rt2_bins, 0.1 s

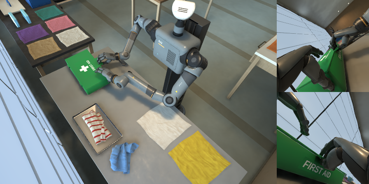R 451 -405 93, 75 -33 -57, 53 -22 82, 5, tips 14 38 121, 25 58 123, 6 61 123, -14 59 120. L 500 -268 95, 16 -62 -77, -18 75 -64, 96, tips 18 12 122, 29 -106 123, 6 -107 125, -18 -107 121. Base. Camera 893 604 1106, -40 -46 -80, -78 63 3

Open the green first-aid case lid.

0 128 128 128 128 128 128 255 128 128 128 128 128 128 128 128 128 128 128 128 128 128 128 128 128 128 23 128 128 128 128 128 128 128 128 128 128 128 128 128 128 128
